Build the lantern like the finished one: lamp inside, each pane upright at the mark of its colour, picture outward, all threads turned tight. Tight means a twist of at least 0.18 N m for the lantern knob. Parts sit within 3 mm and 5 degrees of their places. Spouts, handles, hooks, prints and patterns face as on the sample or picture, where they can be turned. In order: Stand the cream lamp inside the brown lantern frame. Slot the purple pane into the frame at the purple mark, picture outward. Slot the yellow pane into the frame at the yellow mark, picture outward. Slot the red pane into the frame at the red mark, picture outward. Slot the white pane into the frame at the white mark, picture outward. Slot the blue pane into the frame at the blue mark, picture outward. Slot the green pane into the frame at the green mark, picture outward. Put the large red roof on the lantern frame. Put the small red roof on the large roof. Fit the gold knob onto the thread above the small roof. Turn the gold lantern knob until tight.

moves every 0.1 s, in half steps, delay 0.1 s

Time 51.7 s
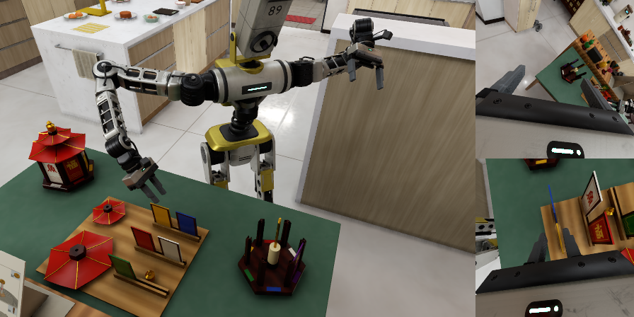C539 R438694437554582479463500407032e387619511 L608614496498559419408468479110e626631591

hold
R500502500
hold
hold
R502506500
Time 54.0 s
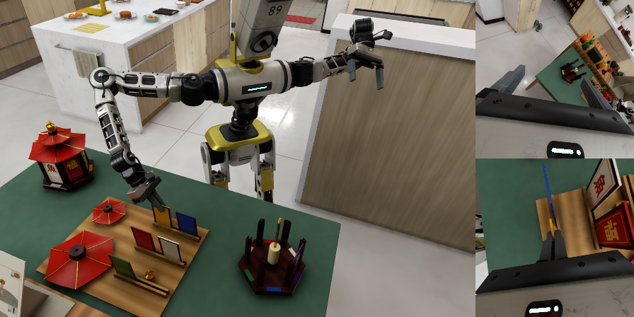C539 R439707436553582480464500407003e387622503 L608614496498559419408468479110e626631591

R500456500500496500500e499496524
R504440501500492500500
R525438503500480500500
R547444506500468500500
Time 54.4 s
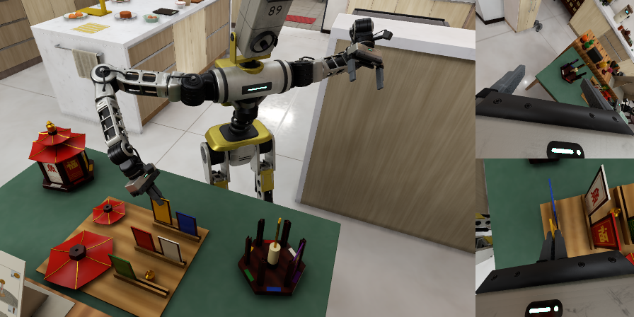C539 R440697436554582482468500405003e387621507 L608614496498559419408468479110e626631591

R569454508500464498500
R582462508500464498500
R587466505500462500500
R589468503500462500500
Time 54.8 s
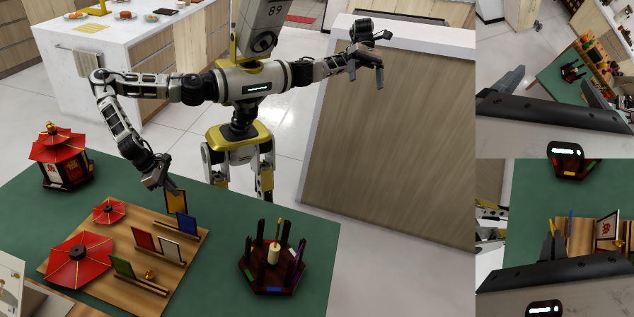C539 R455688438557582497495500400003e387622500 L608614496498559419408468479110e626631591

R589470499500464500500
R588470495500464500500
R585470488500464500500
R580470482500464498500
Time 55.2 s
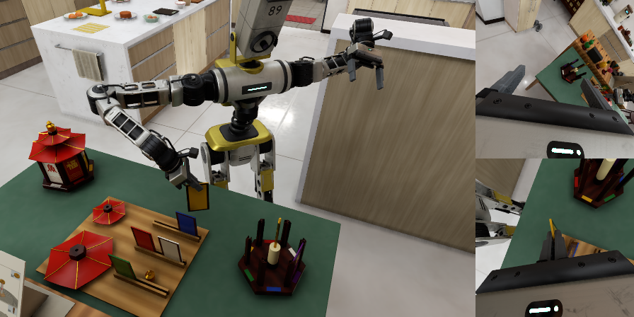C539 R475681437555582513523500403003e391627482 L608614496498559419408468479110e626631591

R578470476500462498500
R577470470500462500500e568512399
R574468465500464500500e577506406
R572468461500464500500
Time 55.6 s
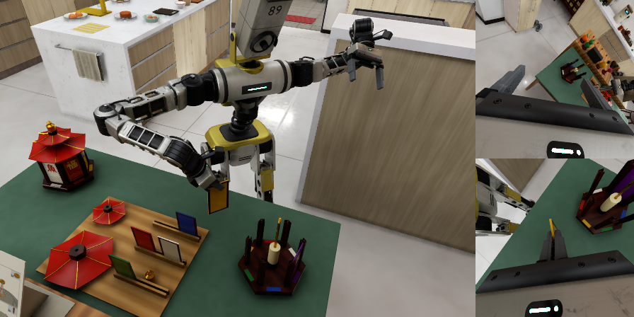C539 R491674432550582528549500413003e403632461 L608614496498559419408468479110e626631591

R569470455500464500500
R568470449498464498500
R566472448498464498500
R564474446500464500500
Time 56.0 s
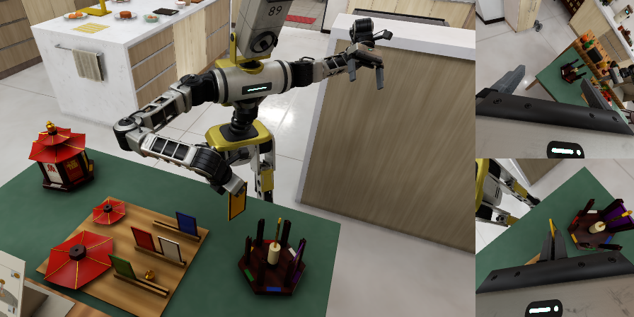C539 R508667420539582542573500432003e429632440 L608614496498559419408468479110e626631590

R554482449500470500500
R543490458498476500500
R527504474498484500500
R514512486500492500500
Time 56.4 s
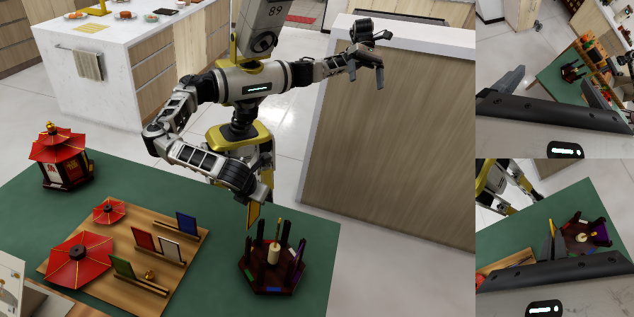C539 R517664412531582548584500446003e446630434 L608614496498559419408468479110e626631590

R503512494500498500500
R500504498
hold
hold
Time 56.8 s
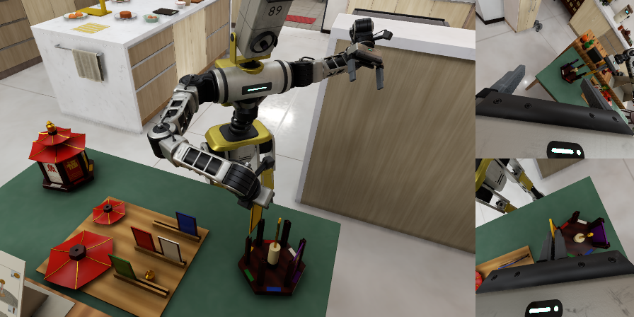C539 R518666411530582549586500448003e450631434 L608614496498559419408468479110e626631590

R500506500
R500514500
R500518500
R500520500
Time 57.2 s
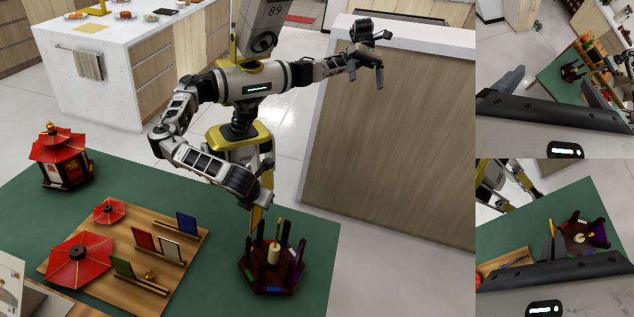C539 R518668411530582549585500448003e450631434 L608614496498559419408468479110e626631590

R500520500
R498520500
R500528500
R500538500
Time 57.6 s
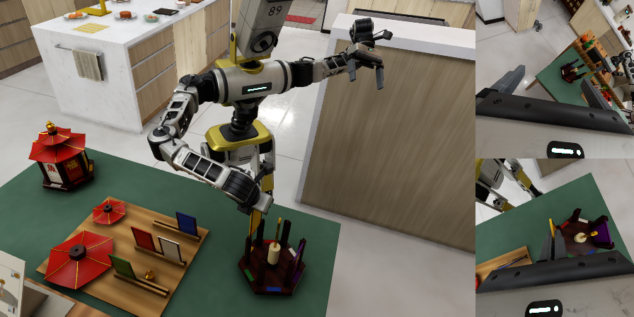C539 R518672411530582549585500448003e450633434 L608614496498559419408468479110e626631590

R500552500500502500500
R500564500
R500570500
R500570500
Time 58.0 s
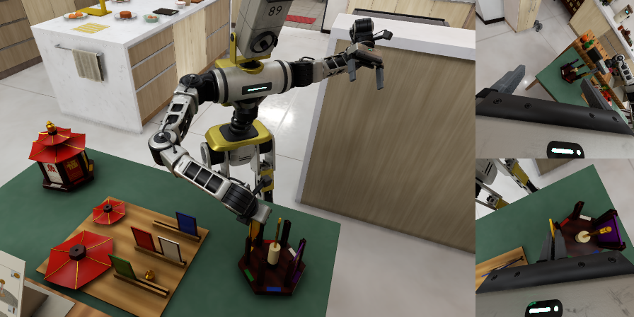C539 R518684411530582548585500447003e449638434 L608614496498559419408468479110e626631590

R500564500e504520503
R500556500
R500544500
R500532500
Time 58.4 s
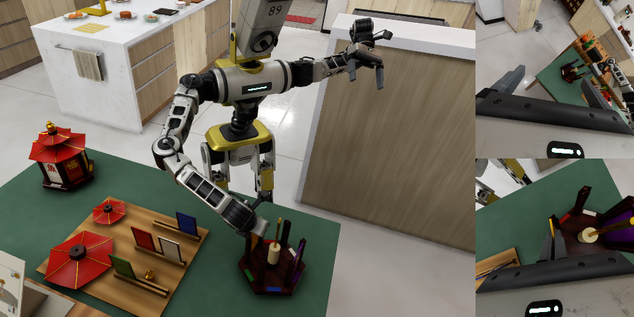C539 R518698411530582548585500448003e450643435 L608614496498559419408468479110e626631591

R500520500
R500514500
hold
R500502500
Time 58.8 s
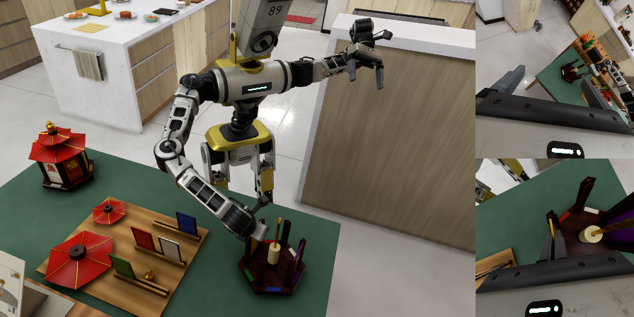C539 R518702411530582548585500447003e451646435 L608614496498559419408468479110e626631591

hold
hold
R500500500500500500517
hold
hold
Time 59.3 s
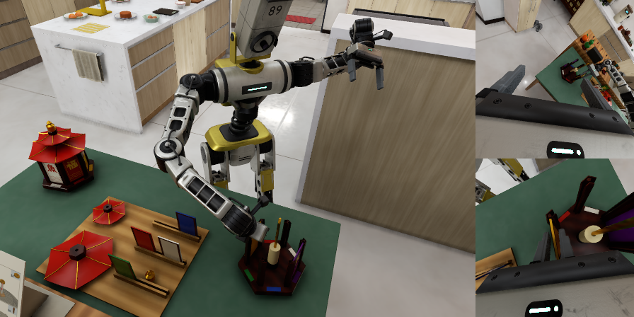C539 R518702411530582548585500447020e451646435 L608614496498559419408468479110e626631591

hold
R500494498
R498486498
R498468496
R497448494500504500500
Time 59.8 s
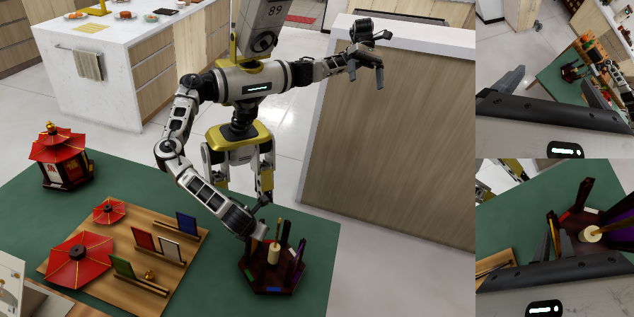C539 R518701411530582548585500447020e451645435 L608614496498559419408468479110e626631591

R485444494502514500500
R465454494502526498500
R443470499502534498503
R430484501504536498500
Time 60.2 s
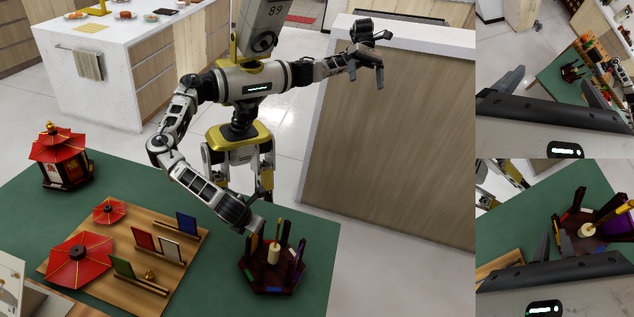C539 R514690410535582545579500439020e444641436 L608614496498559419408468479110e626631591

R422494504504536498500
R418500504504538498500
R414502503502538498500
R412502503501536496500
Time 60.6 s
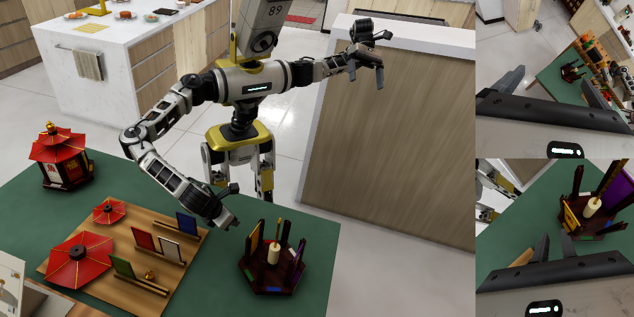C539 R498688410548580535559500419023e423640444 L608614496498559419408468479110e626631591

R412504505501536496503
R412504503502536498500
R412504503502536498500
R411506501501536496500
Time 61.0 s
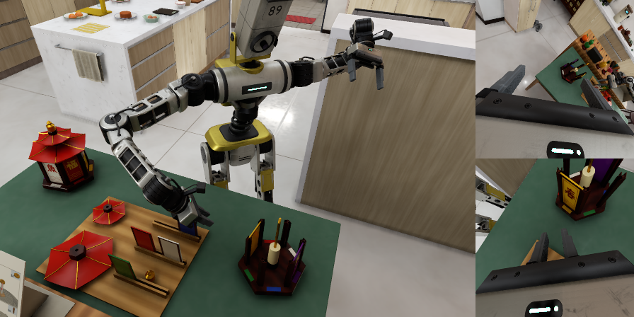C539 R479689411558579521535499406026e406637458 L608614496498559419408468479110e626631591

R409506501501536496503
R410504503502536498500
R410504503502536498500
R409504501500536496500
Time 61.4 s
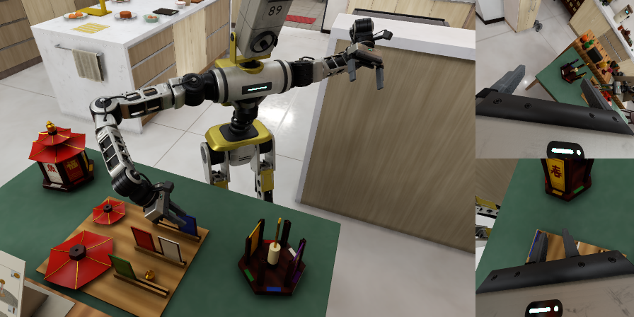C539 R459690411564577505508500400029e395631472 L608614496498559419408468479110e626631591

R407506501500536496500
R407508501500536498500e481478555
R416510502500534498503
R430512501500528498500
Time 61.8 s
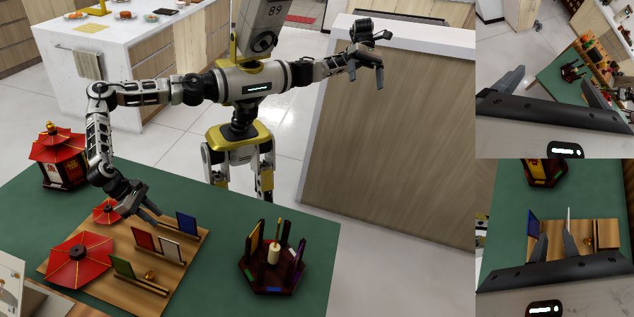C539 R439691411564575487481500402029e390625485 L608614496498559419408468479110e626631591

R448516500500520498500
R470518500500512498500
R488514501
R496508500
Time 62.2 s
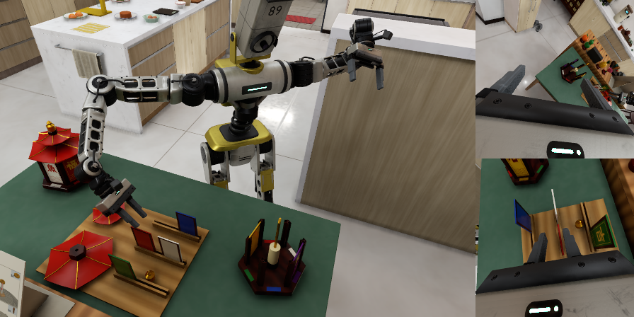C539 R427694412563574477465500406032e389623490 L608614496498559419408468479110e626631591

R500502500
hold
hold
hold
R502506498
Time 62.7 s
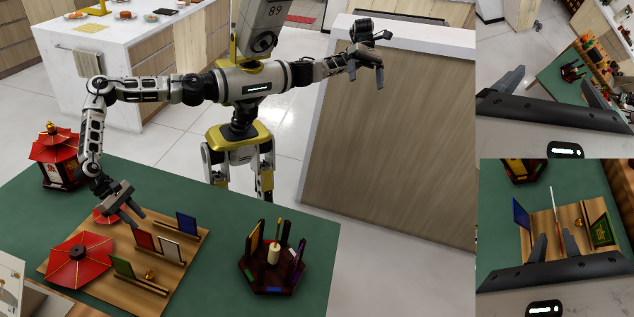C539 R427695412563574476465500406032e389623490 L608614496498559419408468479110e626631591

R504514498
R506526497
R508536497500502500500
R507542495
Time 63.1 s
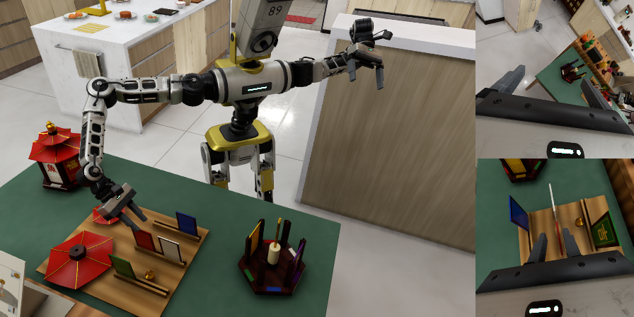C539 R428699411563574476465500406032e389624488 L608614496498559419408468479110e626631591

R507540495
R506530497
R504518500
R502508500
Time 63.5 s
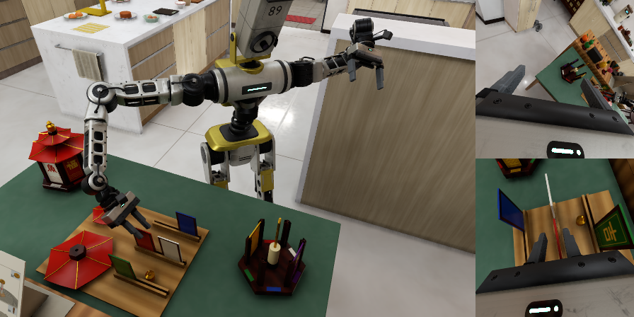C539 R429707410563574476464500407032e390626484 L608614496498559419408468479110e626631591

hold
hold
R500500500500500500468
hold
hold
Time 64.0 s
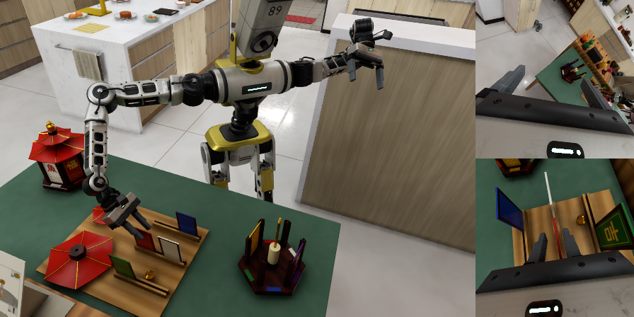C539 R430707410563574476464500407026e390627484 L608614496498559419408468479110e626631591

hold
hold
hold
R500490500
R500476500
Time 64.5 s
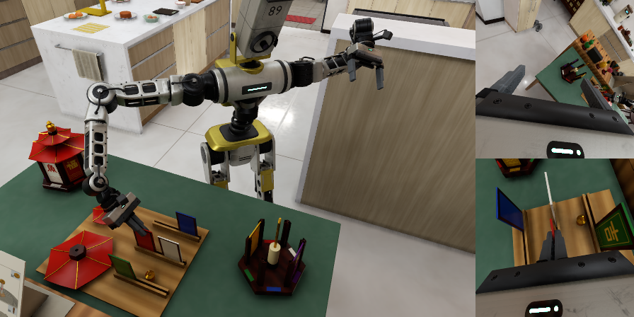C539 R430707410563574476464500407003e390627484 L608614496498559419408468479110e626631591

R500454500
R506438501500498500500
R537434504500494500500
R571438505500490500500
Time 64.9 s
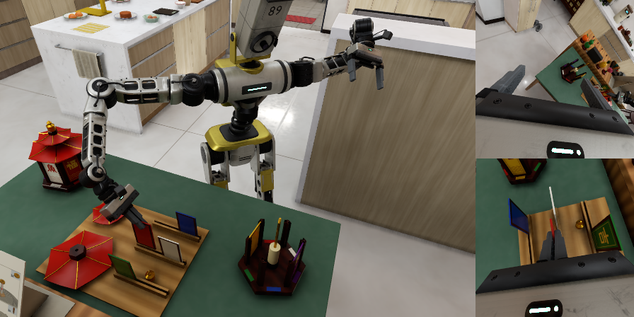C539 R431696410563574476465500406003e389624487 L608614496498559419408468479110e626631591

R591446505500490500500
R599454506500490500500
R604460507500490500500
R603464505500490500500
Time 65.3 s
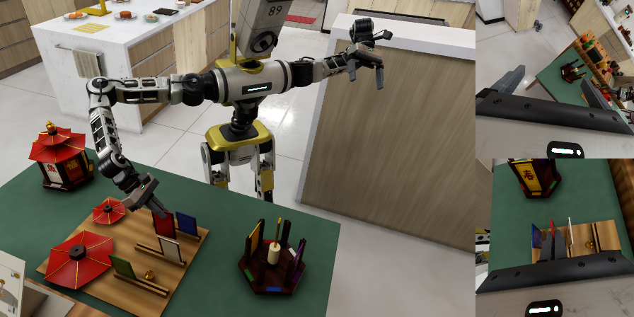C539 R451685412564575481472500404003e390623487 L608614496498559419408468479110e626631591

R603464505500492498500
R604464507500492498500
R604464507500492500500
R603464505500490500500
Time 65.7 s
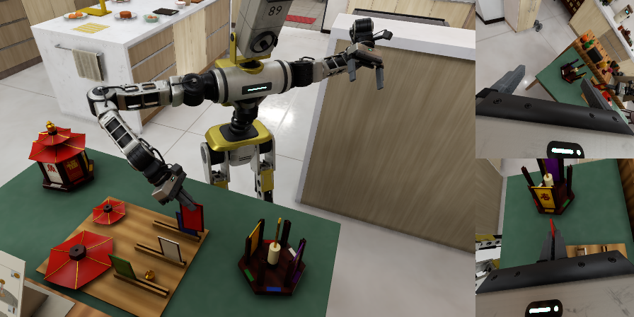C539 R473678413565574485479499402003e392627479 L608614496498559419408468479110e626631591

R603464505500490498500
R603466505500492498500e544522430
R603466505500492500500e553516427
R604464507500492500500e561510426
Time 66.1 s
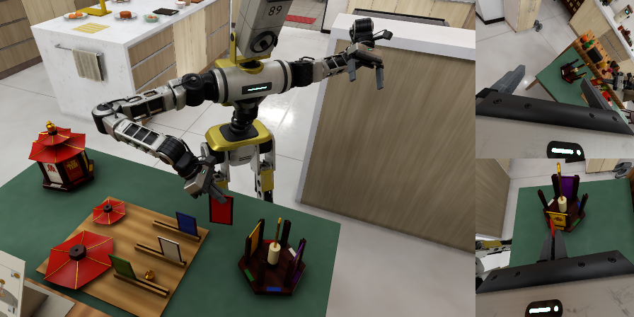C539 R496670415566574490485499401003e400633465 L608614496498559419408468479110e626631591

R604466507500492500500
R603466505500492500500
R605470505500490498500
R601480506500490498500
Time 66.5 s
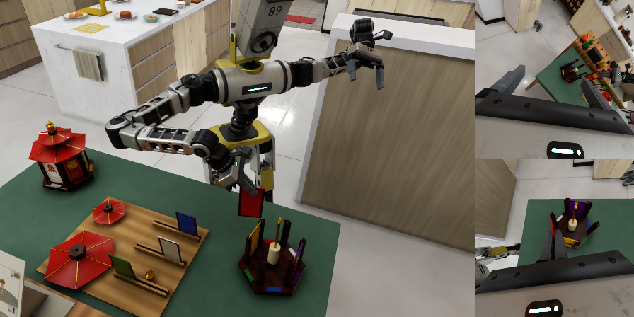C539 R521662416567574495493500400003e419636446 L608614496498559419408468479110e626631590

R587500505500492500500
R567518504500496500500
R539526503500498498500
R514524500
